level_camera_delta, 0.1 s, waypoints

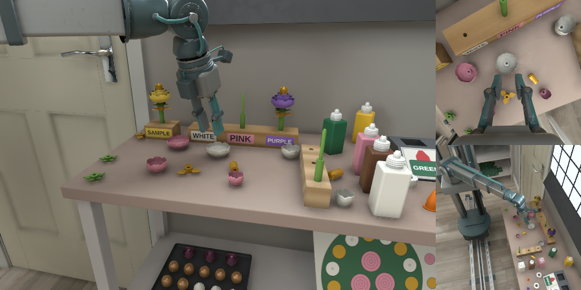R -18 193 579, 18 95 25, 81 0 -59, 27. Base. Camera 1077, -1 38 92, 100 1 0

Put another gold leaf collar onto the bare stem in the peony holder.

R453517449503529497500 B500500500
